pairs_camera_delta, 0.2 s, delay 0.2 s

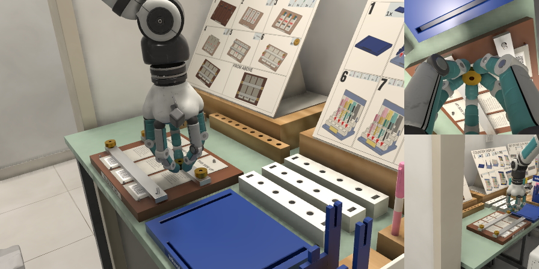R -40 48 710, 9 92 38, -70 -21 68, 19, tips 0 -16 147, 16 -5 146, 11 15 147, -11 15 146, -17 -5 147. Base. Camera 392, -9 -92 -39

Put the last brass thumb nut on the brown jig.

position x=-41 y=+28 z=-26 rotation rx=-2.3 ry=-26.4 rz=-11.0 grip=-15 thumb thumb_x=+0 thumb_y=+9 thumb_z=-4 index index_x=-10 index_y=+2 index_z=-5 middle middle_x=-9 middle_y=-11 middle_z=-7 ring ring_x=+7 ring_y=-10 ring_z=-6 little little_x=+12 little_y=+6 little_z=-7 | base forward=+0 left=+0 turn_left=+0.0
